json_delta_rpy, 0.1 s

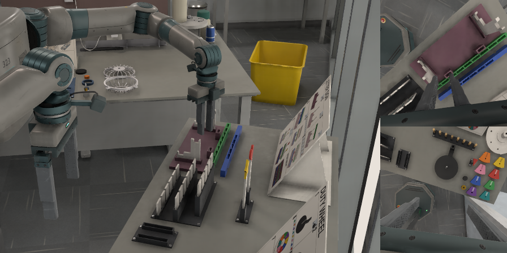R 362 -381 333, 0 0 -100, 0 -100 0, 128. L 609 324 122, 0 0 -100, 65 76 0, 30. Base. Camera 682 -1197 921, -7 88 -46, 100 9 2

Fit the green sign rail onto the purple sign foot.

{"left": {"position": {"x": 3.5, "y": 5.5, "z": -2.8}, "rotation": {"roll": -0.1, "pitch": 0.1, "yaw": -4.1}}}
